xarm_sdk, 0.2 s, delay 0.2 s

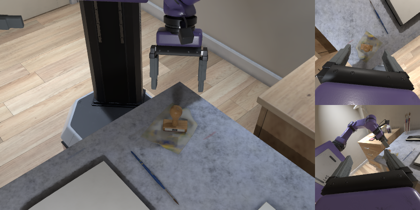R 445 -84 292, -18 98 -7, 96 16 -24, 94. L 515 266 149, 34 2 -94, -5 -100 -3, 94. Camera 1112 253 671, -71 -4 -70, -6 100 1
right.set_servo_cartesian([444.8, -83.5, 292.4, -106.3, -75.6, 26.1])
right.set_gripper_position(850)
left.set_servo_cartesian([514.7, 265.8, 148.7, -178.0, -19.6, -3.3])
left.set_gripper_position(850)

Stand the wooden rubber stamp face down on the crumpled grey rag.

right.set_servo_cartesian([445.0, -83.1, 292.4, -106.4, -75.6, 26.2])
left.set_servo_cartesian([513.0, 265.7, 164.1, -178.0, -19.4, -3.3])
